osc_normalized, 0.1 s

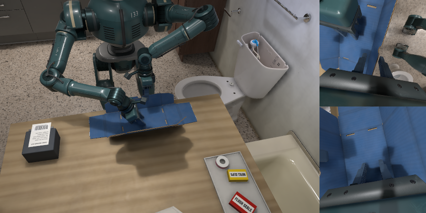R 479 22 18, 1 49 -87, 100 -1 1, 35. L 376 60 74, 18 -2 -98, -98 -1 -18, 35. Base. Camera 1167 -98 924, -63 19 -75, 24 97 4

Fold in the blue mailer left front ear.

[0.000, 0.000, 0.000, 0.000, 0.000, 0.000, 0.34, -0.067, 0.074, 0.019, -0.122, 0.034, -0.015, 0.99, 0.000, 0.000, 0.000]
